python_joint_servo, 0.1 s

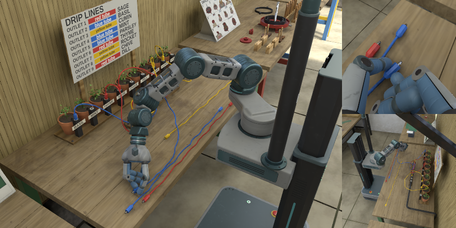R joints 42 -96 64 70 -39 18 87, 347 451 5, -29 60 -74, 91 -7 -41, 6, tips 0 -31 161, -17 0 122, 0 -6 144, 23 0 94. Torso joints 549. Base. Camera -217 1057 916, 45 -68 -58, -84 -54 -1
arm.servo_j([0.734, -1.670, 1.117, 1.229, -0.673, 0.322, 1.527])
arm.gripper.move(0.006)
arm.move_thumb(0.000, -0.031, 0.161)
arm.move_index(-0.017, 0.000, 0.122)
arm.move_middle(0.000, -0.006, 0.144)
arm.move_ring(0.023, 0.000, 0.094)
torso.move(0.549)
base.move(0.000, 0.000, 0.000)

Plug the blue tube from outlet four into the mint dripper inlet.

arm.servo_j([0.731, -1.668, 1.121, 1.227, -0.666, 0.321, 1.525])
arm.gripper.move(0.000)
arm.move_thumb(0.000, -0.019, 0.157)
arm.move_index(-0.024, 0.000, 0.113)
arm.move_middle(0.000, -0.010, 0.140)
arm.move_ring(0.024, 0.000, 0.098)
